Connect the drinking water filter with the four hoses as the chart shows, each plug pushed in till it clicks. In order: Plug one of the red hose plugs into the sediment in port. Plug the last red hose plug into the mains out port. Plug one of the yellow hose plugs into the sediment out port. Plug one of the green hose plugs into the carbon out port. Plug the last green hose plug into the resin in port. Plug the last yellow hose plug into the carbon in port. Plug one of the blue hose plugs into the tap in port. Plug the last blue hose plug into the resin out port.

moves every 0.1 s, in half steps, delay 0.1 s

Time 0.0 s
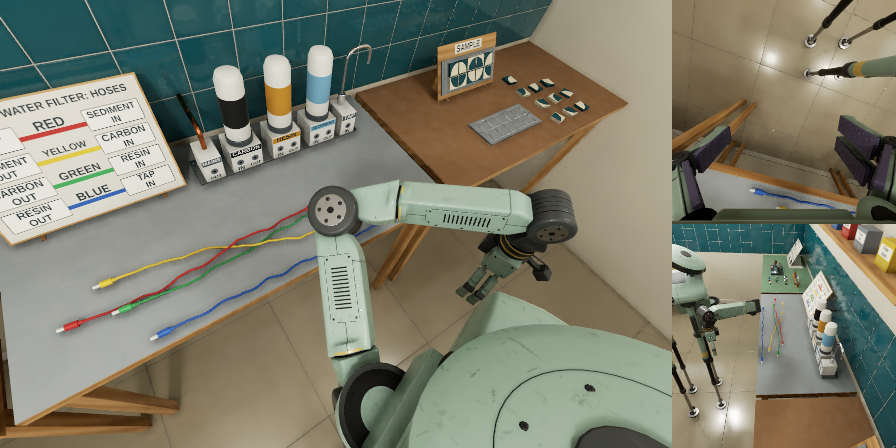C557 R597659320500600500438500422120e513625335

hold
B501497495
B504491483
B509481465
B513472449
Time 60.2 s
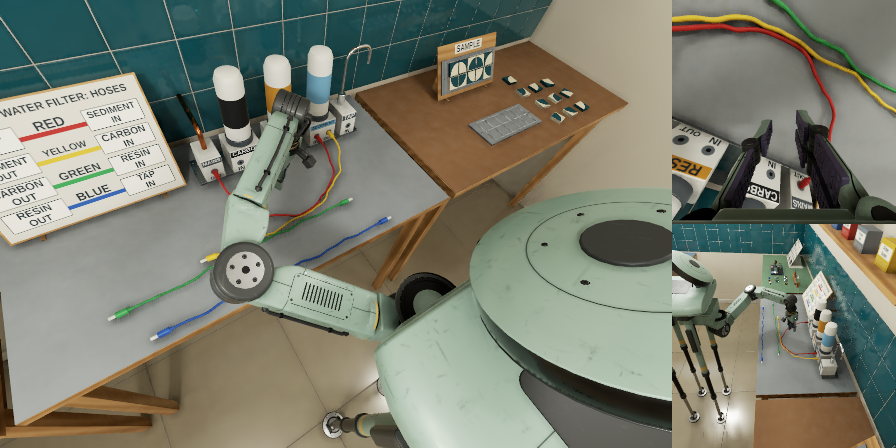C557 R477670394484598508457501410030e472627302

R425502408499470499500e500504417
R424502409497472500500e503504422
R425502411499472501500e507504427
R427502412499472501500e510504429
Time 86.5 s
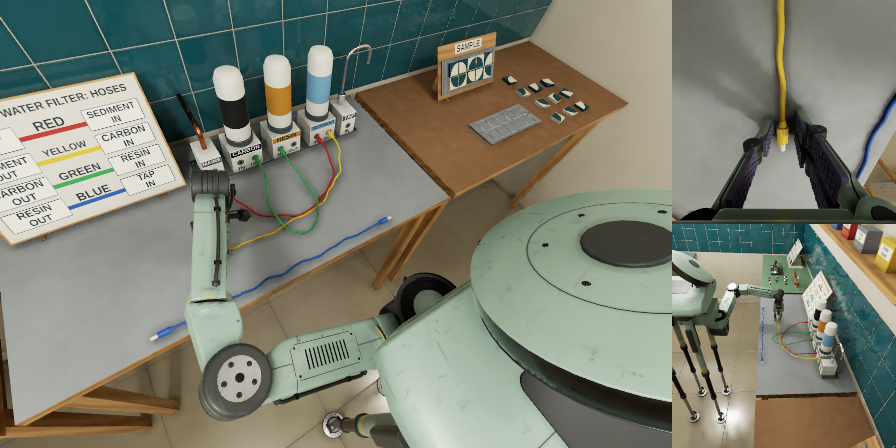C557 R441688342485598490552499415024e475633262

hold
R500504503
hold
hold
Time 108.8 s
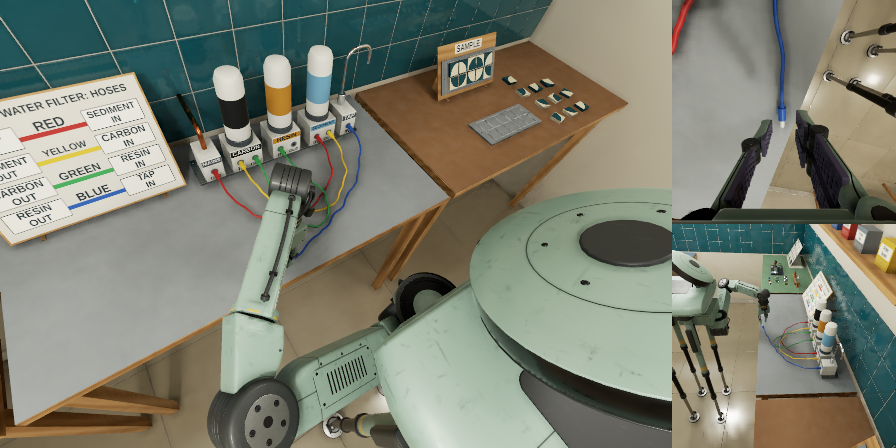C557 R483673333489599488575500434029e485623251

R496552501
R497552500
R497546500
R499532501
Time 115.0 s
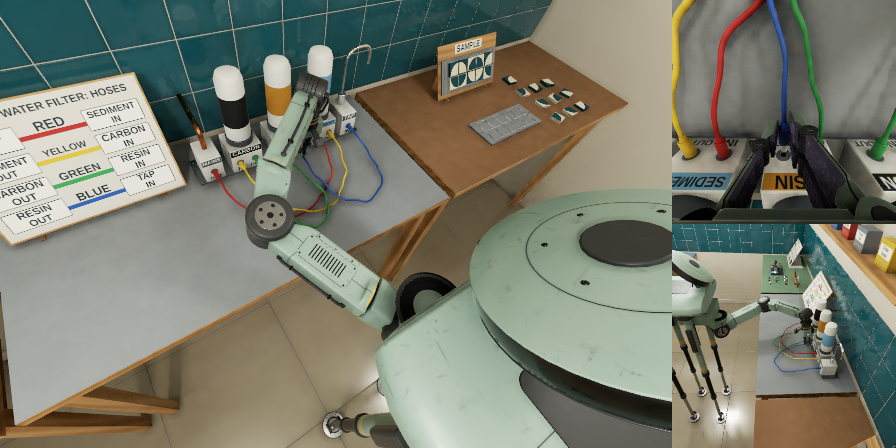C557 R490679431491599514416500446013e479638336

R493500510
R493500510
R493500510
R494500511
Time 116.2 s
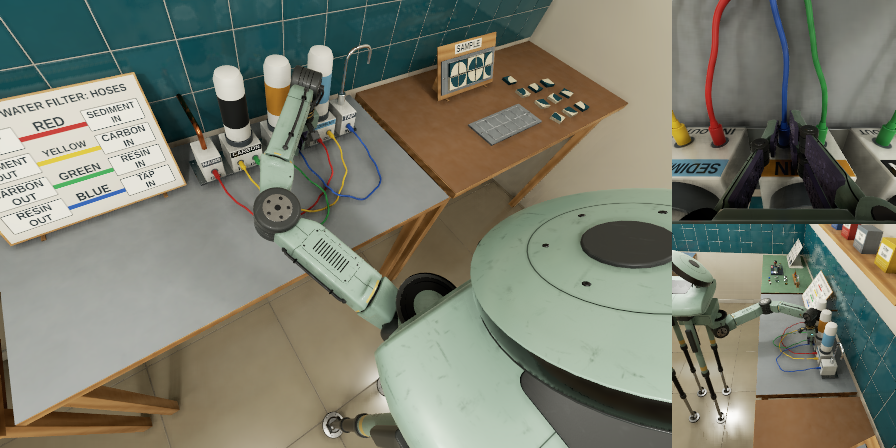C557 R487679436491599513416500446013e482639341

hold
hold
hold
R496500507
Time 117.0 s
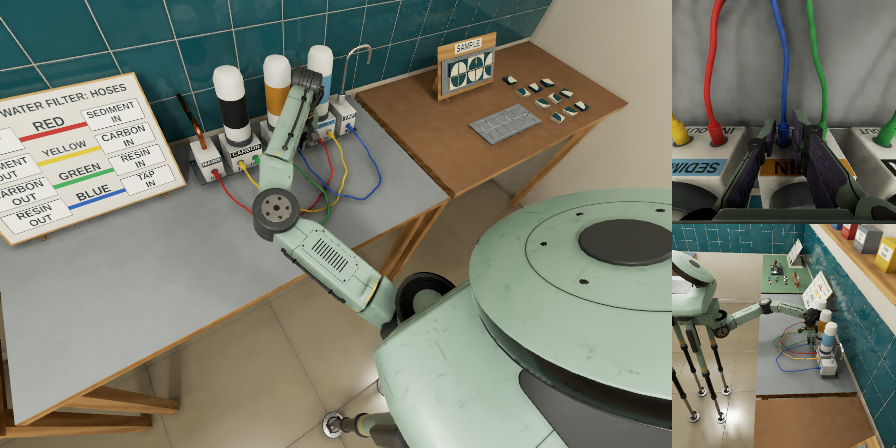C557 R487679436490599514416499446025e482639340

hold
hold
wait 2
R507488490500500500530
R515472478e495480480
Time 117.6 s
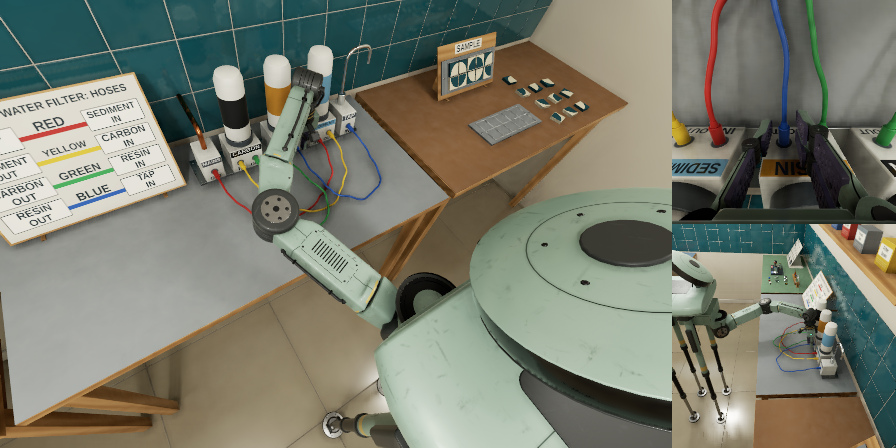C557 R487679436490598514416500446029e482639340

R520456464e492468469
R525446454
R527434444
R525426437
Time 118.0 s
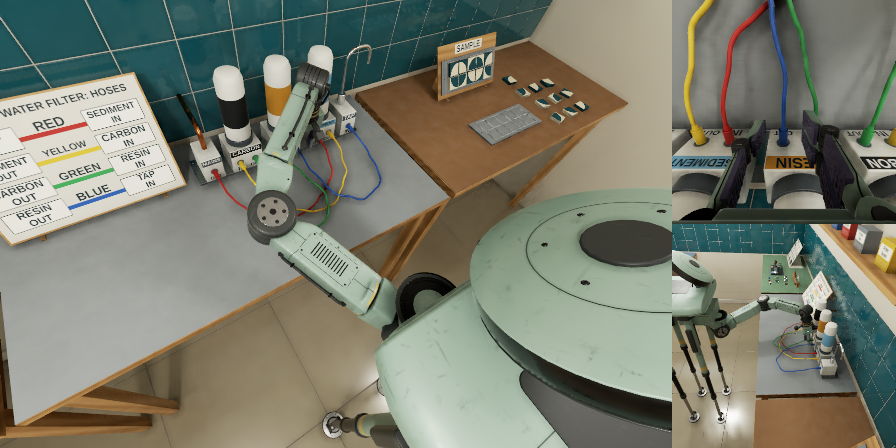C557 R491672430490598515416500446051e480634335

R522424434
R521424432e497460453
R520426434e499460453
R520424434e501462455
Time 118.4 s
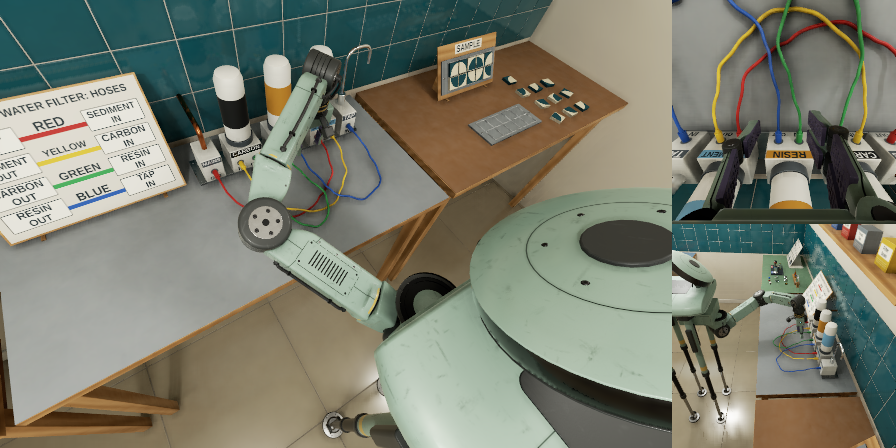C557 R496656416490598515416500446059e478627325

R517424434499500499500e502464459
R517426434e504466460
R515434441e505470465
R514446454
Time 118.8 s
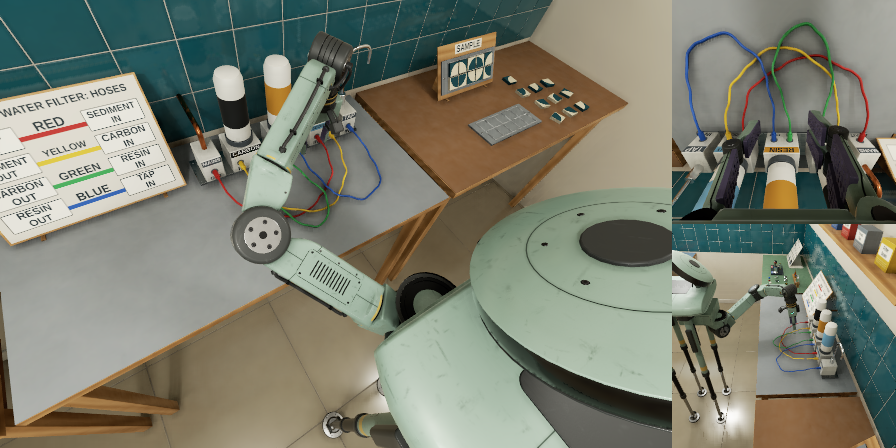C557 R499641403490598515416500446059e479619316

R509460466
R506472475
R504486487
R501494496
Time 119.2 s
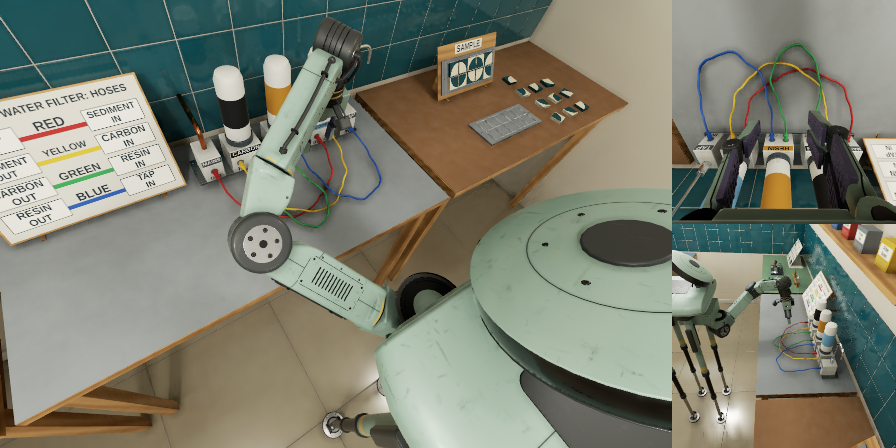C557 R501632395490598515416500446059e479615312

hold
hold
hold
hold
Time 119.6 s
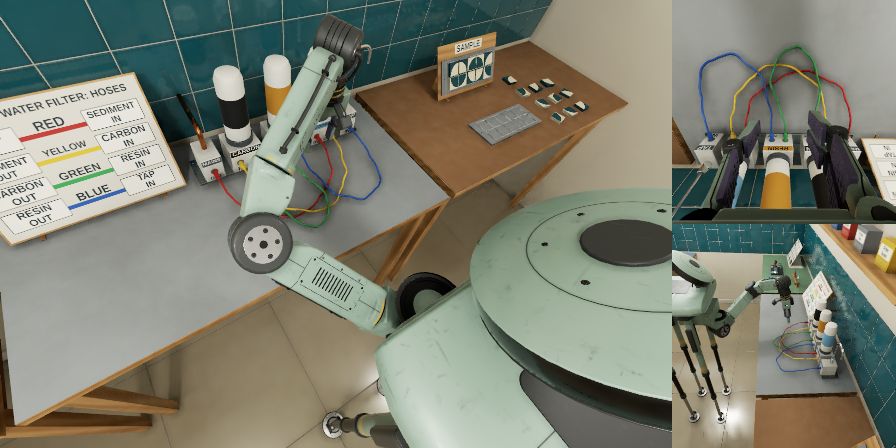C557 R501632395490598515416500446059e479615312

hold
hold
hold
hold
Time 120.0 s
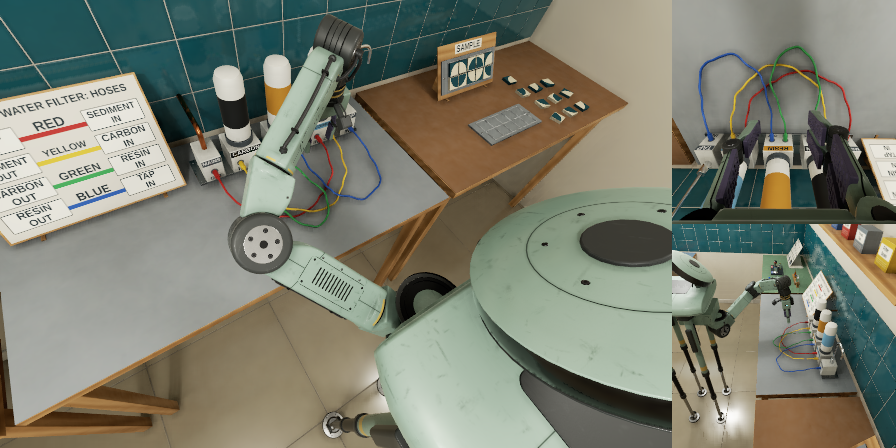C557 R501632395491598515416500446059e479615312

hold
hold
hold
hold
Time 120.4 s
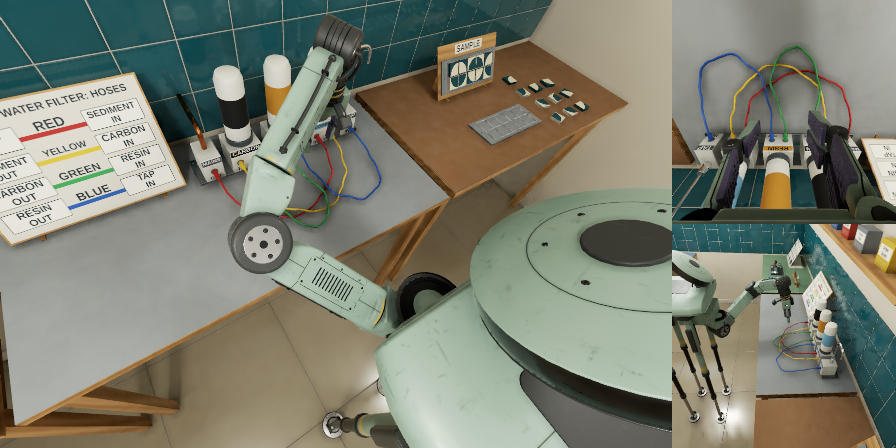C557 R501632395491598515416500446059e479615312

done
